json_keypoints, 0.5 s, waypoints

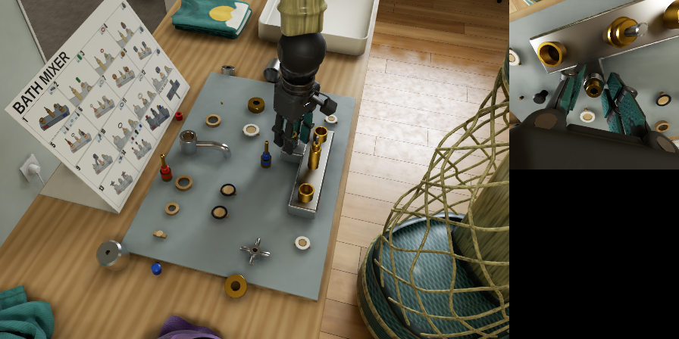R 569 -161 78, 0 0 -100, 90 43 0, 38. Camera 845 462 797, -18 -60 -78, -96 29 0
{"arm": {"points": [569.1, -160.5, 198.3, 543.2, -173.5, 78.3, 595.5, -148.6, 78.3]}}

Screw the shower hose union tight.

{"arm": {"points": [568.4, -161.9, 197.6, 565.2, -190.7, 77.6, 572.6, -133.2, 77.6]}}
